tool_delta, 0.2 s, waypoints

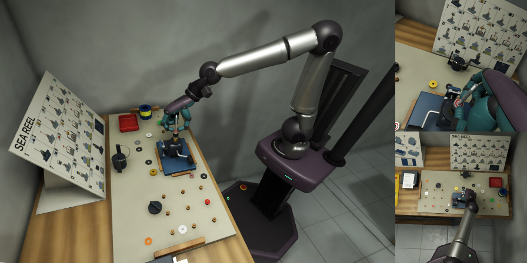R -36 480 562, 3 97 -26, -99 0 -12, 5, tips 18 32 107, 18 59 108, 7 44 68, -10 41 60, -21 40 55. Base. Camera 1484, 6 64 77, 100 -9 0

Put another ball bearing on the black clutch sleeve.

R498500506500500500508t500495500i500507500m500500501r500500501l500500501 B500500500
